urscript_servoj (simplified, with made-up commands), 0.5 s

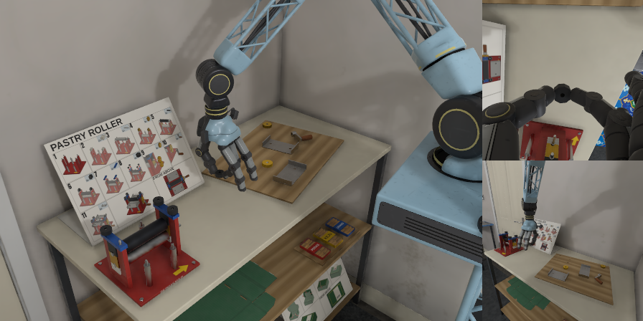R joints 19 46 47 112 -49 46 -127, 645 169 1000, 0 -2 -100, -100 -7 0, 19, tips 0 -23 175, 30 94 177, 0 20 177, -30 94 176. Torso joints 614. Camera -66 1014 1707, 51 -68 -52, -80 -60 -1
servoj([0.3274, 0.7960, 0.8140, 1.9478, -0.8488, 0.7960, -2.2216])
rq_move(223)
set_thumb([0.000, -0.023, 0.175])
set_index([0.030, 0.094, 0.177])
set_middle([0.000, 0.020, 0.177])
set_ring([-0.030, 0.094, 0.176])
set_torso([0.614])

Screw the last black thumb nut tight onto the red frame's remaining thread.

servoj([0.1272, 0.8522, 0.9032, 1.7949, -0.8478, 0.9503, -2.3756])
rq_move(248)
set_thumb([0.000, -0.003, 0.167])
set_middle([0.000, -0.011, 0.162])
